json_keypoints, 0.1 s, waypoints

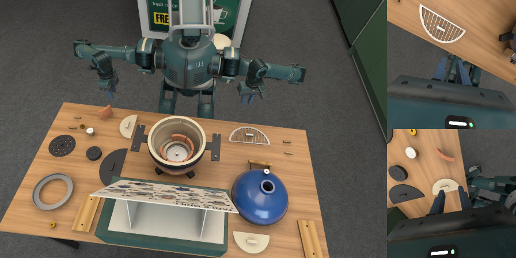R 260 -349 960, 1 1 -100, -100 5 -1, 32. L 257 303 1001, 1 0 -100, 25 -97 1, 24. Base. Camera 1034 78 1879, -56 -1 -83, -10 99 5
{"right": {"points": [259.0, -349.6, 1079.8, 286.2, -350.2, 960.0, 234.0, -347.6, 959.6]}, "left": {"points": [255.2, 303.4, 1121.5, 262.5, 281.4, 1001.7, 251.3, 324.3, 1001.3]}, "base": [0.0, 0.0, 0.000]}

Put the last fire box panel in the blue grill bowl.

{"right": {"points": [259.2, -354.9, 1075.2, 286.3, -360.3, 955.6, 235.4, -348.6, 954.9]}, "left": {"points": [255.9, 302.9, 1121.6, 263.3, 280.8, 1001.8, 251.8, 323.7, 1001.4]}, "base": [0.0, 0.4, -0.001]}
